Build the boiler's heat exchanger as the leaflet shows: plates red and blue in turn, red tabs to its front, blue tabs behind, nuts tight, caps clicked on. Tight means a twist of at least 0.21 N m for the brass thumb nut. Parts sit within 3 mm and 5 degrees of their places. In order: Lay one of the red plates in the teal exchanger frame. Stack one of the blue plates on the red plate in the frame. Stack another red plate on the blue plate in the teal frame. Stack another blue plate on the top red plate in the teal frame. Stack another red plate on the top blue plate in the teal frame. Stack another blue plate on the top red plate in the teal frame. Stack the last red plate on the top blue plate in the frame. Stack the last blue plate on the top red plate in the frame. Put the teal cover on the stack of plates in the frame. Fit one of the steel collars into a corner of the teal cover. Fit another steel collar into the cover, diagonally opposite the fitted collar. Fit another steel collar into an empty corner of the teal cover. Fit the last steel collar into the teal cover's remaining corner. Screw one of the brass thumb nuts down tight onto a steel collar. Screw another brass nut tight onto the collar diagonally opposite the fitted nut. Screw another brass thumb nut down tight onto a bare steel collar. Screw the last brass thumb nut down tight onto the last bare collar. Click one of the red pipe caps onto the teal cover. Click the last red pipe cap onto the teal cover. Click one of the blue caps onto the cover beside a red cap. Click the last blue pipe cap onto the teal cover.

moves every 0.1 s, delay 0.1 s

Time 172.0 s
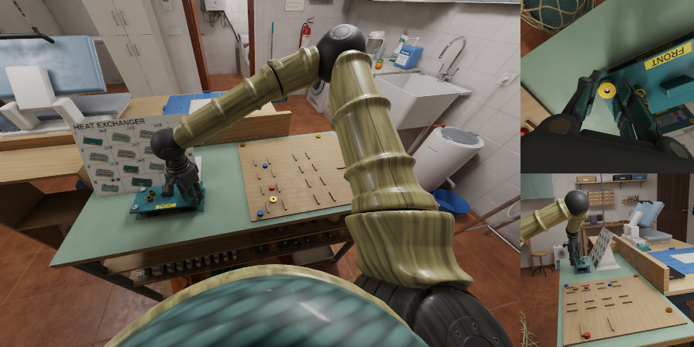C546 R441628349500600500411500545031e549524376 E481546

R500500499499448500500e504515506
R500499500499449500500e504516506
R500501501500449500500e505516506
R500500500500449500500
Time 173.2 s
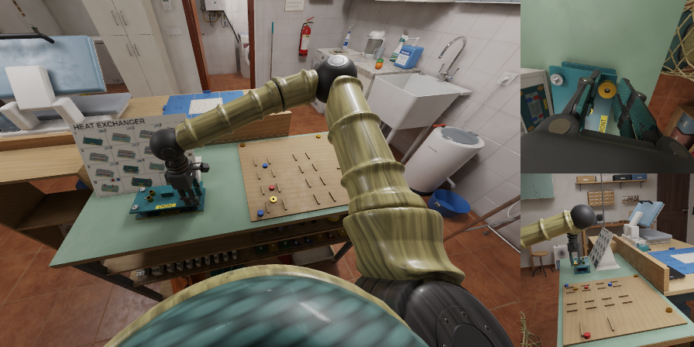C546 R440628349500600500502500400031e553540381 E481546

R500499500500522500488e501499500
R500500500500544501500
R500500500500551501500e498489496
R500500500500552500500e497489496
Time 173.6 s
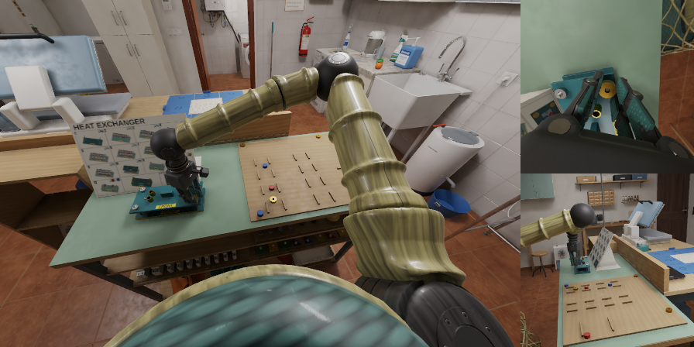C546 R440628349500600500460500408023e552538381 E481546

R500500500500552500500e496489496
R500500499501552500500e496488496
R499500499501552500500
R499500499500552500500e496486495
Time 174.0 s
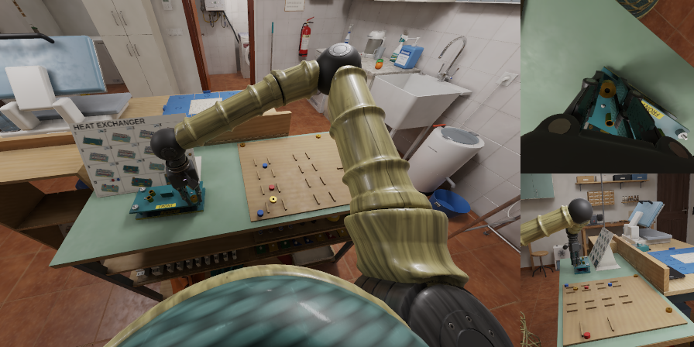C546 R440628349500600500407500464023e552533379 E481546

R499500499500551500500
R499500499500551500500e495486494
R499500499500552500500e495486494
R499500499500552500500e494486494
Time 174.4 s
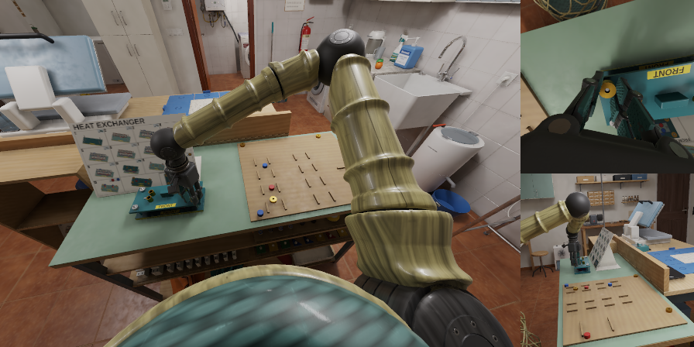C546 R441628349500600500409500541023e550526377 E481546

R499500499501552500500
R499500499501551500500e493482491
R499500499500551500500
R499500499500552500500e492482491
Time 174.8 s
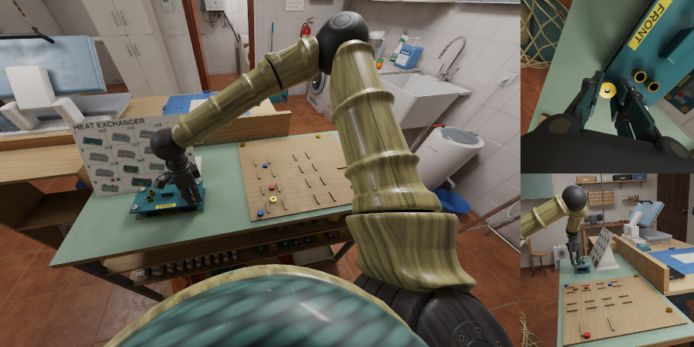C545 R441628349500600500464500593023e547519374 E481546

R499500499501552500500e491482490
R499500499501552500500
R499500499500552500500e489479487
R499500499500553500500e488479487
